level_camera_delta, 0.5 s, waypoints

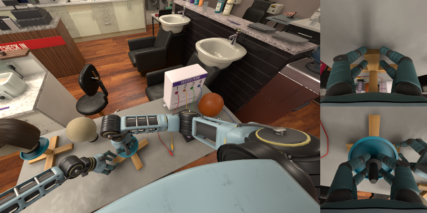R -176 573 173, 0 100 0, -80 0 -60, 12, tips 19 -14 130, 19 14 131, -19 14 130, -19 -15 131. L -268 684 114, 37 90 23, -54 1 84, 28, tips 18 22 131, 19 -22 131, -19 -22 131, -19 23 131. Base. Camera 710, 0 80 60, 100 0 0

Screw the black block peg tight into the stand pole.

R500500501500505500508t500495500i500505500m500505501r500495500 L499507499500500502501t500500500i500500500m500493503r500500500 B500500500
